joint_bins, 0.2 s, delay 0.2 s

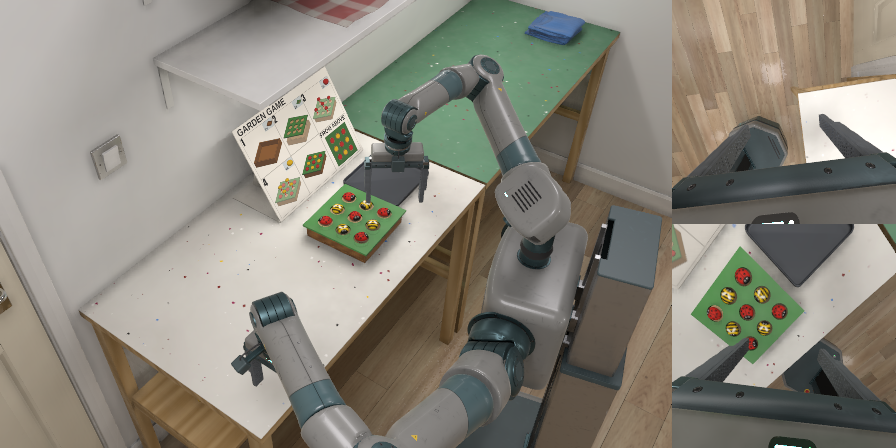R joints 120 53 -94 126 -64 96 -40, 443 -253 165, 1 -1 -100, -92 -40 0, 128. L joints -24 115 40 119 117 -90 -61, 446 411 172, 0 0 -100, 97 -24 0, 128. Torso joints 503. Base. Camera 26 1073 1390, 29 -66 -69, -92 -39 -2

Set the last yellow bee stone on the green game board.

128 128 128 128 128 128 128 255 128 128 128 128 128 128 128 255 128 128 128 128
